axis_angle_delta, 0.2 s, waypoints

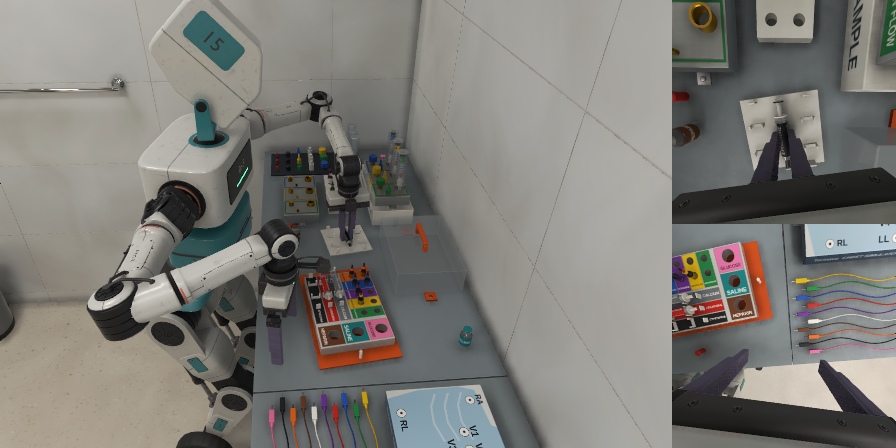R 340 -379 168, 0 0 -100, 0 -100 0, 128. L 413 193 23, 0 0 -100, 93 38 0, 16. Base. Camera 534 -1110 994, -10 81 -58, 99 13 2

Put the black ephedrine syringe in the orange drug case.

left position: -0.1 -0.1 1.3; rotation: -0.67 -0.57 -0.47 0.1; gripper: 1.3
